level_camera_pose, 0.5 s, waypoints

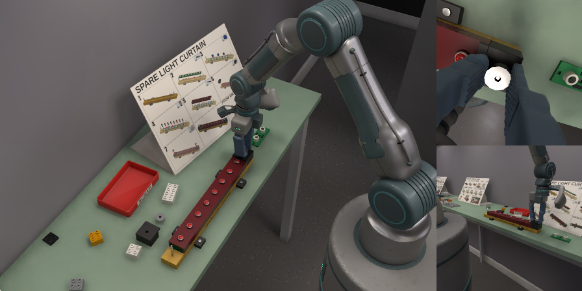R 80 1210 1188, 1 100 0, 43 0 90, 24. Base. Camera 1276, 0 71 70, 100 0 0
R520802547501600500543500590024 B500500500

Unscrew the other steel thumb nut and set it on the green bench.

R518802547501600500482500598000
